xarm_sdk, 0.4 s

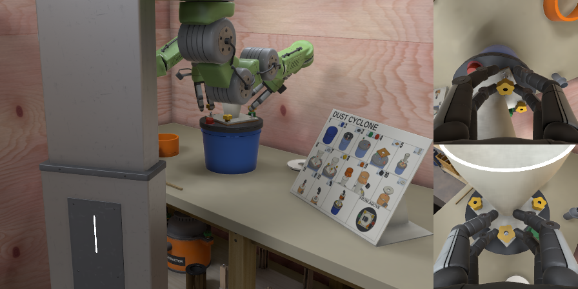R 622 -194 244, -8 71 -70, 99 11 0, 23, tips 19 -19 147, 18 19 147, -18 20 147, -18 -20 147. L 605 -37 230, 8 -12 -99, 91 40 3, 22, tips 18 19 147, 18 -19 147, -18 -20 147, -18 20 147. Base. Camera -1178 -579 594, 93 26 -27, 27 -96 0
right.set_servo_cartesian([622.1, -194.4, 244.3, -179.9, -45.3, 96.1])
right.set_gripper_position(154)
right.move_thumb(18.6, -19.4, 146.9)
right.move_index(18.4, 19.5, 146.9)
right.move_middle(-18.4, 20.2, 146.7)
right.move_ring(-18.4, -20.0, 146.7)
left.set_servo_cartesian([605.4, -36.5, 229.6, 178.5, 8.3, 113.6])
left.set_gripper_position(150)
left.move_thumb(18.5, 19.4, 146.7)
left.move_index(18.4, -18.8, 146.8)
left.move_middle(-18.4, -20.1, 146.7)
left.move_ring(-18.4, 20.0, 146.7)
base.move(0.0, 0.0, 0.0)

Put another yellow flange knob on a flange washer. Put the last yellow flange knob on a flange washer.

right.set_servo_cartesian([621.8, -194.2, 235.9, -179.9, -45.3, 96.1])
right.set_gripper_position(151)
right.move_thumb(18.6, -20.0, 146.2)
right.move_index(18.4, 19.3, 146.1)
right.move_middle(-18.4, -14.8, 128.7)
right.move_ring(-18.4, 15.0, 128.7)
left.set_servo_cartesian([606.0, -36.7, 221.4, 178.4, 8.4, 113.6])
left.set_gripper_position(153)
left.move_thumb(18.5, 19.1, 146.3)
left.move_index(18.4, -18.5, 146.8)
left.move_middle(-18.4, 14.0, 129.6)
left.move_ring(-18.4, -14.0, 129.7)
base.move(-0.1, -0.1, 0.0)
